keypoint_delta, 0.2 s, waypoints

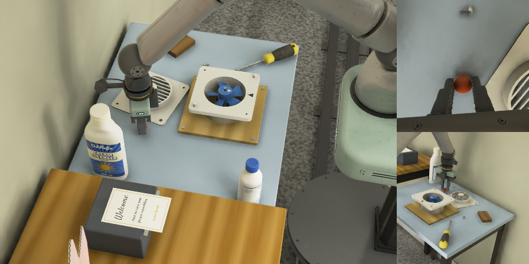R -138 1170 1002, 0 100 0, -12 0 99, 25. Camera 1932, 0 77 64, 100 0 0

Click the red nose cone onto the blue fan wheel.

R511465504497500525503500475
